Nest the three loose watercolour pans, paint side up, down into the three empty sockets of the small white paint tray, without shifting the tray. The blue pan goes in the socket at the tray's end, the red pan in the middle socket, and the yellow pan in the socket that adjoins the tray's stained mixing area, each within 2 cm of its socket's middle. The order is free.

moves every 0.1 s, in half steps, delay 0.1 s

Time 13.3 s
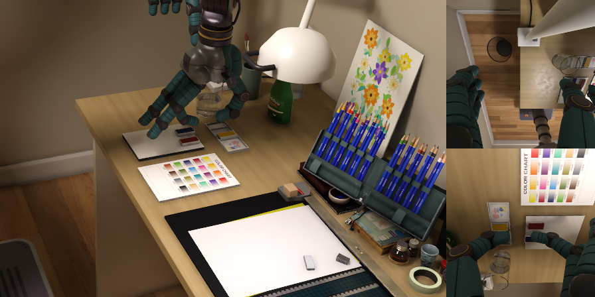C532 R508742666499600500410499456048t500460708i537664707m500537711r463659711e480577592 L486707749500600500543500410201t500620732i537383734m500383734r463383734e410543716

R459520477
R475518486498498502500
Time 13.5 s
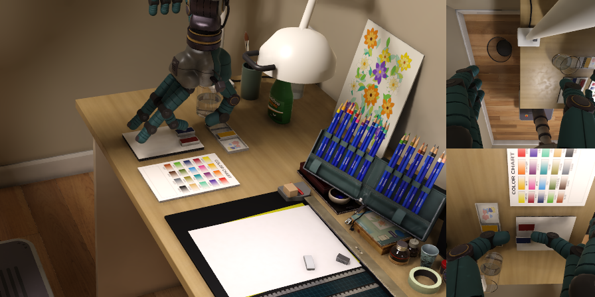C532 R501745662499600500410499456048t500460708i537664706m500537711r463659711e479575592 L486707749500600500543500410201t500620732i537383734m500383734r463383734e410543716

R486512492
R495504495
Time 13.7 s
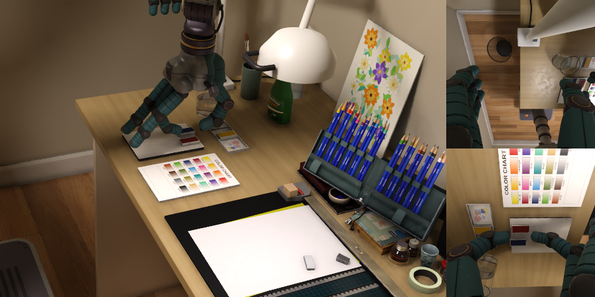C532 R499747661498600500410498456048t500460708i537664706m500537711r463659711e479575592 L486707749500600500543500410201t500620732i537383734m500383734r463383734e410543716

hold
hold
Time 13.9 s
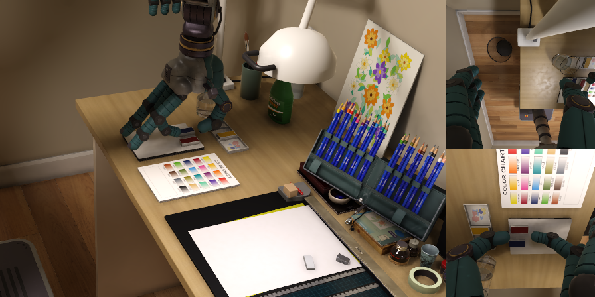C532 R499748661498600499411498455048t500460708i537664706m500537711r463659711e479576592 L486707749500600500543500410201t500620732i537383734m500383734r463383734e410543716

hold
R498504502
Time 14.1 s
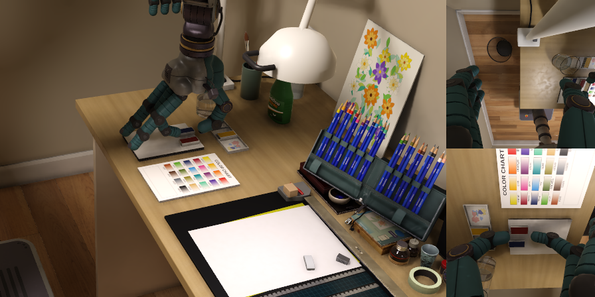C532 R499748661498600499411498455048t500460708i537664706m500537711r463659711e480576592 L486707749500600500543500410201t500620732i537383734m500383734r463383734e410543716

R501510504
R500512502498500500500
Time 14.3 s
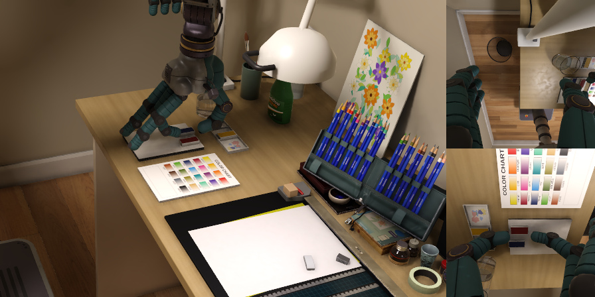C532 R499748661498600499411498455048t500460708i537664706m500537711r463659711e480576592 L486707749500600500543500410201t500620732i537383734m500383734r463383734e410543716

R500510500
R500510500
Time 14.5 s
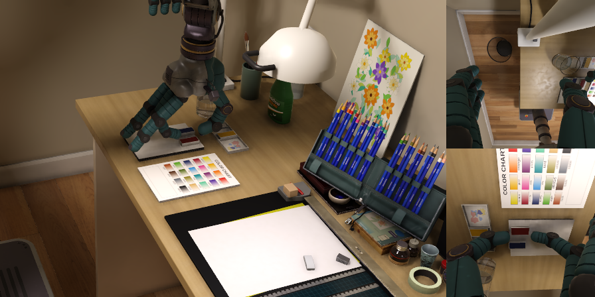C532 R499750661497600499411497455048t500460708i537664706m500537711r463659711e480578593 L486707749500600500543500410201t500620732i537383734m500383734r463383734e410543716

R500510498
R498508498
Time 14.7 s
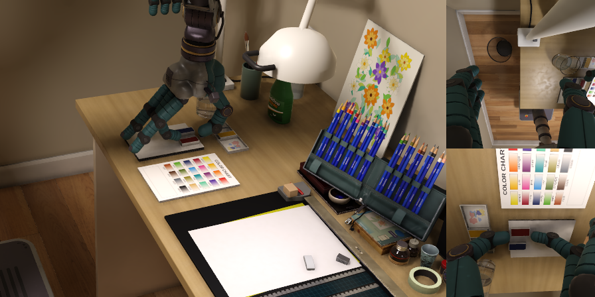C532 R499751662497600498411497455048t500460708i537664706m500537711r463659711e480580593 L486707749500600500543500410201t500620732i537383734m500383734r463383734e410543716

R498504498
R498500500
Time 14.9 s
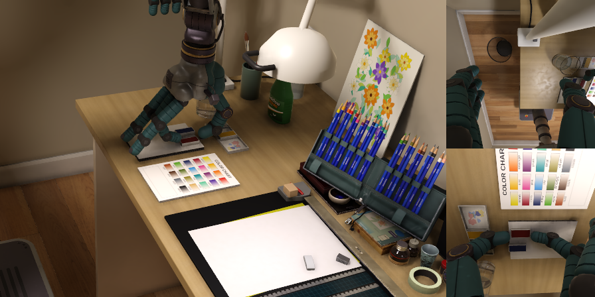C532 R499753661497600498411497455048t500460708i537664706m500537711r463659711e480581594 L486707749500600500543500410201t500620732i537383734m500383734r463383734e410543716

hold
Rt500503500m500498500r500505495
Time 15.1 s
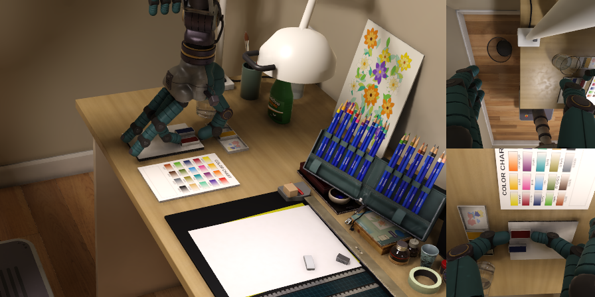C532 R499753661497600498411497455048t500460708i537664706m500537711r463659711e480581594 L486707749500600500543500410201t500620732i537383734m500383734r463383734e410543716

Rt500505500m500495500
hold
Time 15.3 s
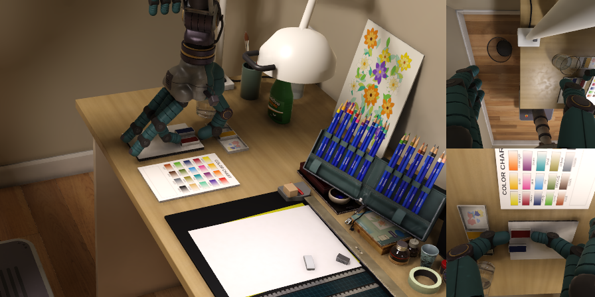C532 R499753662497600498411497455047t500460708i537664706m500536711r463659711e480581594 L486707749500600500543500410201t500620732i537383734m500383734r463383734e410543716

Rt500505500m500495500
Rt500504500m500495500
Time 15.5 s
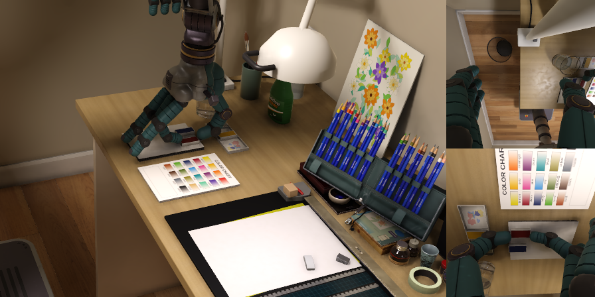C532 R499753662497600498411497455040t500464708i537664706m500533711r463658712e480581594 L486707749500600500543500410201t500620732i537383734m500383734r463383734e410543716

Rt500500499i500498502m500498498r500505496
Ri500494505r500503498
